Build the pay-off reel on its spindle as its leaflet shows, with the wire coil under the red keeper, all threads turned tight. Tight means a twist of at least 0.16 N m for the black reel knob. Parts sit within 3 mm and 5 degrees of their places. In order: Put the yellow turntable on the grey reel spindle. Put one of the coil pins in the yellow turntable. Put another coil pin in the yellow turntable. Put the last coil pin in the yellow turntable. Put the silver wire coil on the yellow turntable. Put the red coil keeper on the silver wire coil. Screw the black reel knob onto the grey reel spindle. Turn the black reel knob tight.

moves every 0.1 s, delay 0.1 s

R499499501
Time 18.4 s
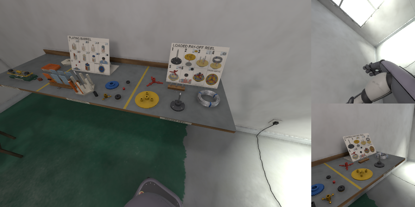C548 R624538270525496597588542479081t513490603i518589604m503590605r489590602e595579177 E532548

R498500502
R496500507498499499500
R491501515494497497500
R485503527490494495500
R477507538486491494500
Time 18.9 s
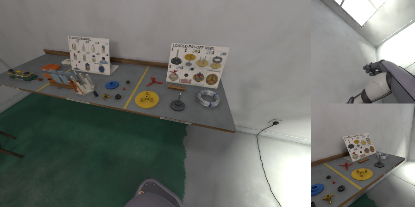C548 R623539272524499597589540479081t513490603i518589604m503590605r489590602e596578177 E532548

R469511549482488492500
R460517557479485490500
R451524564475482488500
R443532567473480487500e511460550
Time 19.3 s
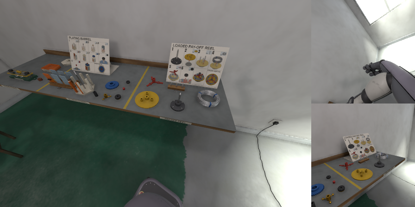C548 R612543288511517598595527485081t513490603i518589604m503590605r489590602e599569185 E532548

R435540568471478486500e509462559
R428548565470476486500e505466567
R422555559470474486500e500471571
R418560551471474486500e495476573
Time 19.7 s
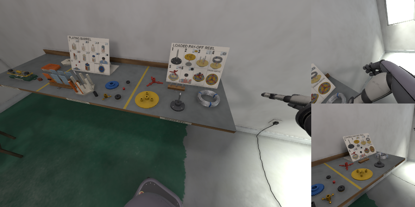C548 R591558309493547588599510503081t513490603i518589604m503590605r489590602e603556203 E532548

R417564541472473486500e490483573
R417564532473474487500e485487572
R420562522475474488500e482494567
R426558513478476490500e479498561
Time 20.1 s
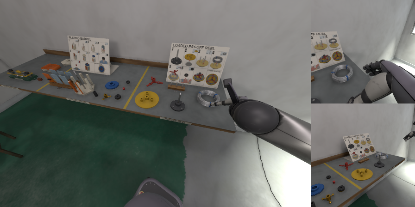C548 R564579322480574564595500530081t513490603i518589604m503590605r489590602e600549227 E532548

R434552505481478491500e479502553
R443544500485482493500e480503544
R454535497488485494500e483505535
R466525497491489496500
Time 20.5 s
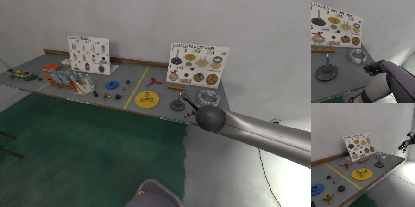C548 R543597323476588541585499552081t513490603i518589604m503590605r489590602e593548245 E532548

R479515497
R490507498497496499500
R496502499
hold
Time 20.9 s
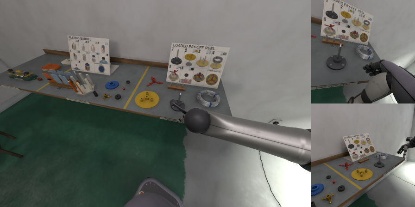C548 R536602322475591534581500559081t513490603i518589604m503590605r489590602e590549252 E532548

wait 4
R499498500
hold
hold
hold
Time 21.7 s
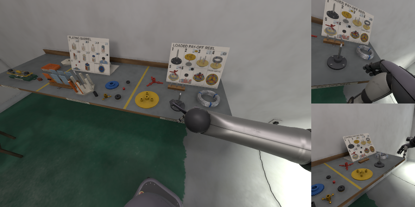C548 R536602322475591533580500559081t513490603i518589604m503590605r489590602e590549252 E532548

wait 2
Ri501500500r500489501
Rm501500500r500467495
Ri502500500m502500500r501448474
Rr502455458
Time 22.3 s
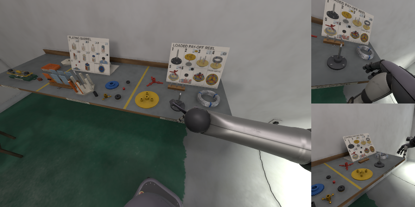C548 R536602322475591533580500559081t513490603i519589604m504590605r489568601e590549252 E532548

Rr502476459
hold
Rr501501491
Rr500500497
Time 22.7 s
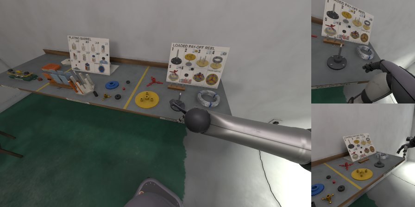C548 R536602322475591533580500559081t513489603i520589604m505590605r492534557e590549252 E532548

B504504506
B512513519
B522525535
B530536550
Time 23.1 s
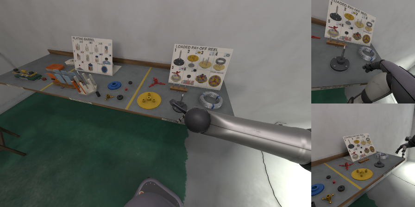C548 R536601323475591534580500559081t513489603i520589604m505590605r492534556e590549251 E532548

B536544560
B538547565
B537545563
B533540556
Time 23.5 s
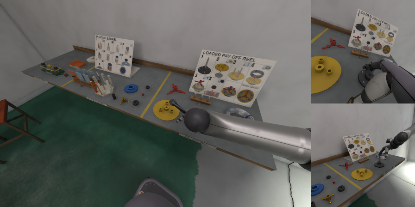C548 R536602322475591533580500559081t513489603i520589604m505590605r492534556e591549246 E532548

B526531544
B517520528
hold
hold
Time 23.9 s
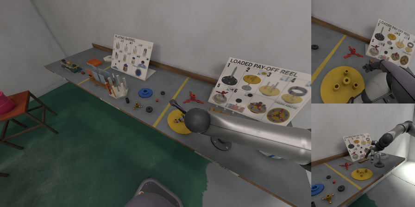C548 R536602321475591533580500559081t513489603i520589604m505590605r492534556e590549249 E532548

hold
hold
hold
hold
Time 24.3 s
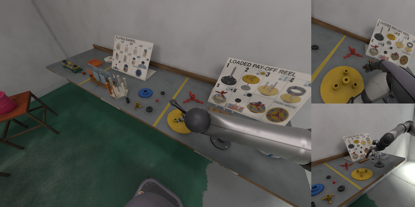C548 R536602322475591533580500559081t513489603i520589604m505590605r492534556e590549252 E532548

hold
hold
R500500505t500505501i500492501m500494500
R501502511t500512501i500485501m500488500
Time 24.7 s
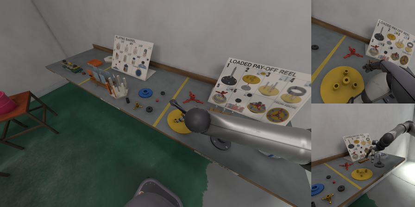C548 R536602322475591533580500559081t513489603i520589604m505590605r492534556e590549252 E532548

R504509521t500511501m500488500
R505517529t500513500i500489500m500488500
R506527534t500512500i500489500m500488500
R506536533t500512500i500495500m500488500
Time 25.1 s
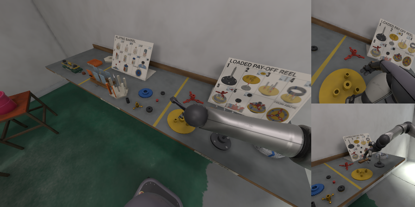C548 R538605329475591533580501559058t513503605i520573605m505575605r492534556e589551254 E532548

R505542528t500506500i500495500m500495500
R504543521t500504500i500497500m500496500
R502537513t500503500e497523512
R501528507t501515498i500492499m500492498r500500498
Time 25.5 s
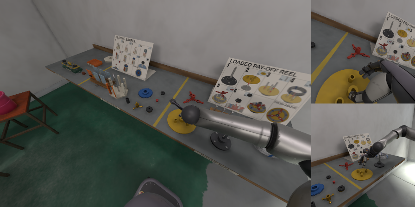C548 R539618338475591533580501559042t513512605i520566606m505567605r492534556e586557260 E532548

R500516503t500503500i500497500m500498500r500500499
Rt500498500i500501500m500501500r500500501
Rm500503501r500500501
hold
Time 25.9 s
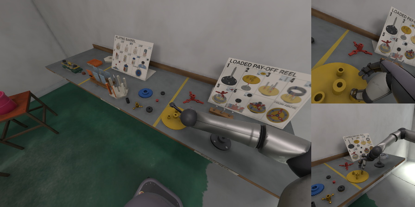C548 R540624339475591533580500559035t513516604i520563605m505564605r492534555e586562263 E532548

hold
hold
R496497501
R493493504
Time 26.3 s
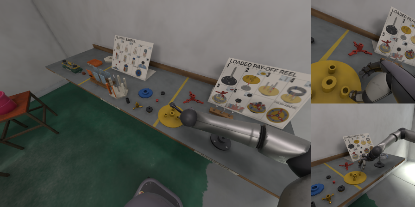C548 R540624339475591533580500559039t513513604i520565605m505565605r492534556e586562263 E532548

R485490509501501500500
R478489513
R471493516
R470498517500501499500
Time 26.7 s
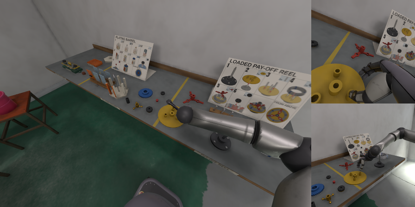C548 R535621342475591534581500559039t513513604i520565605m505565605r492534556e583561265 E532548

R475503514
R482505509
R490504505
hold
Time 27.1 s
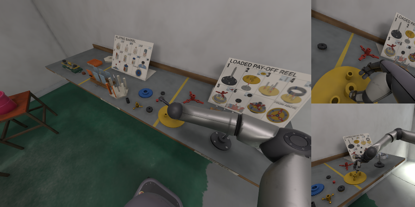C548 R528622346476591534581500558039t513513604i520565605m505565605r492534556e575562271 E532548

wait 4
R499500499
hold
hold
R499503499
R499506499
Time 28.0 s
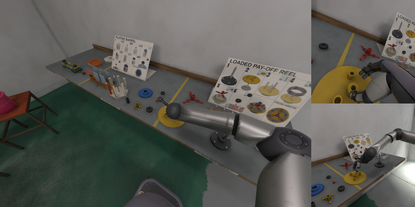C548 R527623347476591534581500558039t513513604i520565605m505565605r492534556e574562272 E532548

R498513499500499501500
R498517500500498501500
R498520500
R498520500t500505500i500496500m500496500
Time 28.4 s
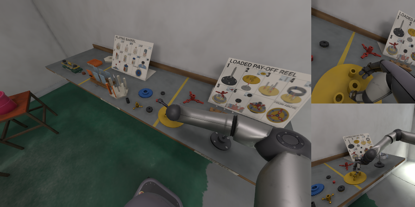C548 R527626347475591534581500559039t513513604i520565605m505565605r492534556e574564272 E532548

R498516500t500506500i500495500m500495500e500513502
R499510500i500495500m500495500e500508501
Rt500505500i500495500m500495500e501506500
Rt500504500i500495500m500495500
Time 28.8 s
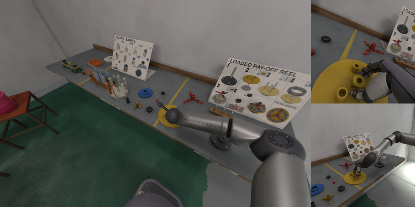C548 R526632347475591533580501560030t513518604i520561605m505561605r492534556e574568273 E532548

Rt500504500i500497500m500495500
Rt500504500i500501500m500497500
Rt500505499i500496499m500497499
Rt501515496i499491498m500493497r500500498
Rt502518494i499488497m500491496
Rr500500497
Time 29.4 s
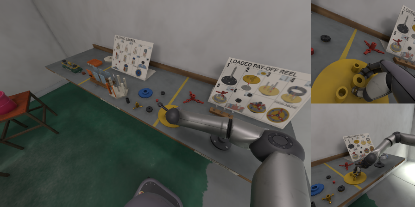C548 R526632347475591533580500560022t513523604i520557605m505557605r492534554e574568273 E532548

Rt502518494i498489497m500489496
Rr500500498
R499497500r500500498
R499492499r500500498
R501481498500501500500
R506466495501502500500t503521493i499488496m499488495r500500498
R514454489501503500500t503523492i499486496m499487495r500500498
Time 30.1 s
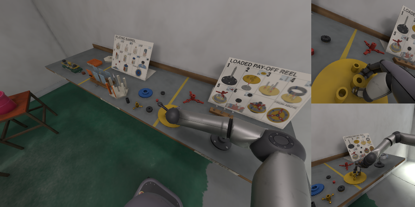C548 R526630347475591533580500559022t512523604i520557605m506556605r492534551e574567273 E532548

R522447483500504500500t504526490i498485495m499486494
R531447477500506500500i498486496m500487494r500501498
R537451472500506500500
R543456468500506500500e533480459
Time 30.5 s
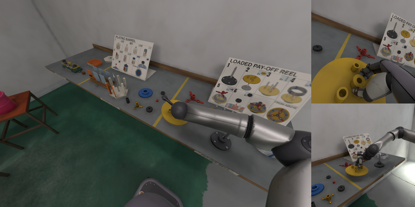C548 R532616343476591535583500556021t512523604i520556605m505555605r492534549e579558267 E532548

R547462466500506500500
R550467464500506500500r500501499
R551472463500506499500
R552475462500506499500
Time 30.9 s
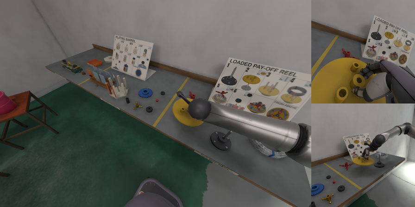C548 R547603332479591536587500550021t512523604i521556606m506555605r492535547e590552253 E532548

R552478461499506499500
R554482461500506500500e524507441
R554486460500506500500e521513440
R553493462500506500500
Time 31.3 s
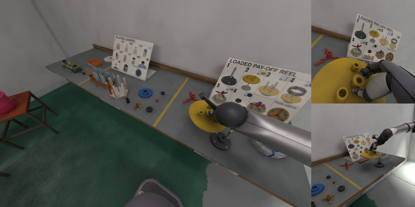C548 R565596320482591538590500544021t513523604i521557606m506555605r492536547e599551234 E532548

R550500464500506500500
R542506469499505500500
R530510477499504500500
R518508486
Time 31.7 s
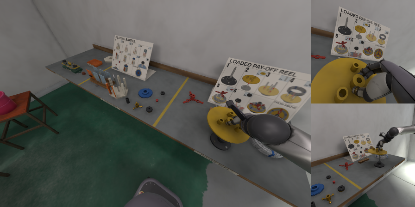C548 R582596309484591539592500538021t512523604i521557606m506555605r492536547e604557216 E532548

R508505494
R502501498
Rt505526490i497485495r500501500
hold
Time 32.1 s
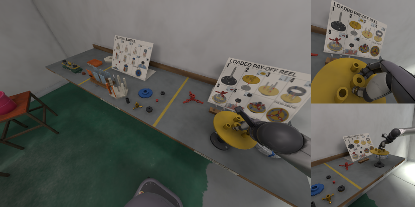C548 R587598305485591539593500537021t512523604i521557606m506555605r492536547e604559211 E532548

hold
R499499500500501499500
R498500500498501498500
R498501501496502497500
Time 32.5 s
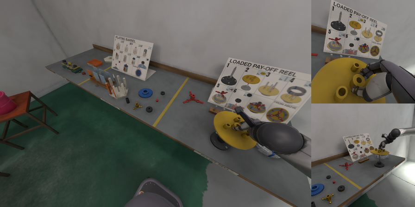C548 R587598305485591539593500536021t514523604i520557606m506555605r492537547e604559211 E532548

R498502501495502497500
R498504501495502497500
R499507501496502497500
R499511500
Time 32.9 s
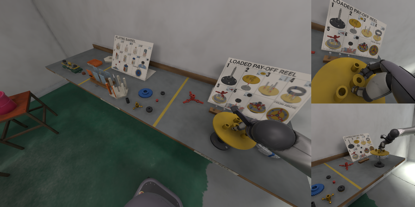C548 R587600305488593534594499534021t514523604i520557606m506555605r492537547e604558214 E532548

R499515500499501499500
R498520500
R498525500
R498530500
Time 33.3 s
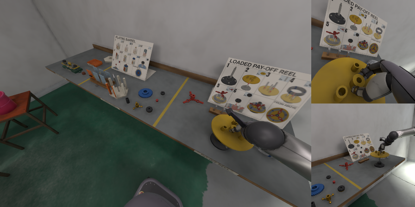C548 R587605305490594532594498533021t514523604i520557606m506555605r492537547e604559217 E532548

R499535500
R499536499e502517506
R499534499
R499525499
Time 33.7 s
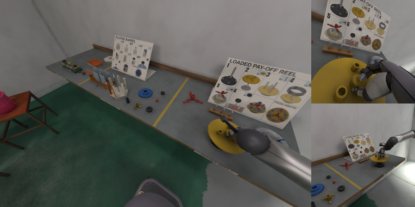C548 R587616306490594532594498533021t514523604i520557606m506555605r492537547e605562218 E532548

R499516500
hold
hold
hold
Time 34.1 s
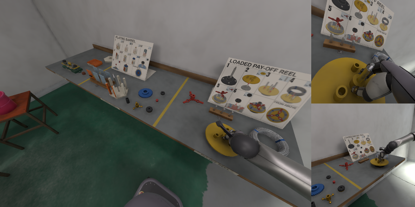C548 R587623306490594533594498533021t514523604i520557605m506555605r492537547e606566220 E532548

R499500500t502520494i498489497m499491497
Rt501507498i499496499m500497499
Rt500499500i500501500m500501500
Rt500498500i500502500m501503500
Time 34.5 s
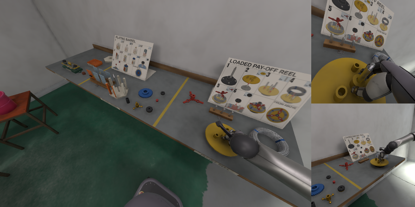C548 R587623306490594533594498533023t514521605i520558606m505555605r492537547e606566220 E532548

Rt500497500i500503500m500504500
Rt500496500i500504500m500505500
R499499500t500494500i500505500m500506500r500499504
Rt499496500i500503500m500504500r500497505
Rt499498500r500498506
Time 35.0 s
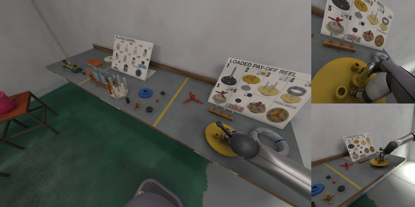C548 R587623306490594533594498533032t514517605i520562606m506561605r492536547e606566220 E532548

Rr500499505
Rr500500504
hold
hold
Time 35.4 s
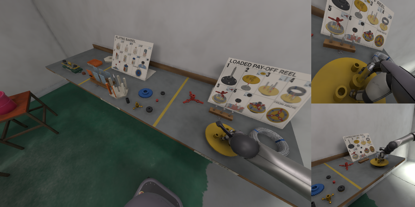C548 R587623306490594533594498533036t513515605i520563606m506563605r492534554e606566220 E532548

R499493500
R499487499
R499475498
R500465498499499499500t500505500i500495500m500496500
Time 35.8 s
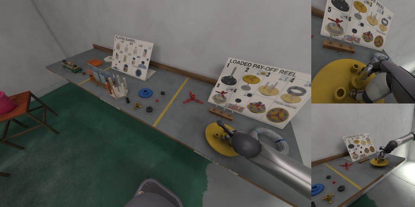C548 R587621305490594533594498533036t513515605i520563606m506563605r492534555e606565219 E532548

R501455500498498499500i500494500m500495500
R504449504496496498500t500505500
R510449514494493497500t500509498i499495499m500496499
R517454526493490496500t500502500i500499500m500499500
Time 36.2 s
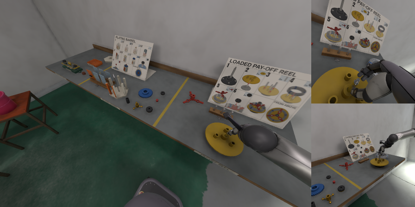C548 R588607306491595530593498535026t513520605i520558606m506558605r492534555e605560217 E532548

R524468538491488495500e494486525
R530483547491487495500e493492535
R533499552491487495500e492497541
R535512554491487495500i500501500e491503545
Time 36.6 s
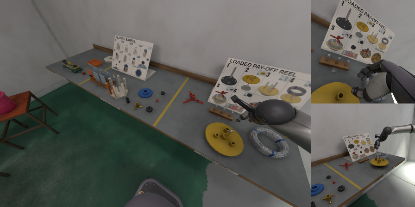C548 R596597317492598519588498548023t513522604i520557606m506557605r492534555e603555224 E532548

R534522553491487494500
R532530551491487494500
R529535546492488494500
R526538540492489495500
